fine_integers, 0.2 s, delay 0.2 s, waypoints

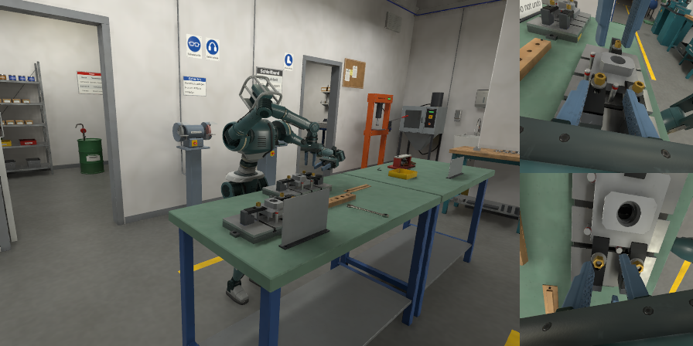R 454 -3 169, 0 0 -100, -97 -25 0, 34. L 465 89 132, -12 -96 -27, -99 12 0, 46. Base. Camera 1372 -1460 502, -65 73 -23, 74 67 3
45417,-282,16904,-24868,19188,94,3411,46496,8883,13213,13014,-14742,9938,4589,0,0,0

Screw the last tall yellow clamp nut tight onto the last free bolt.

41090,-9767,21398,-24955,19155,109,5994,42028,14957,15661,14877,-16753,8348,4676,7,-10,3
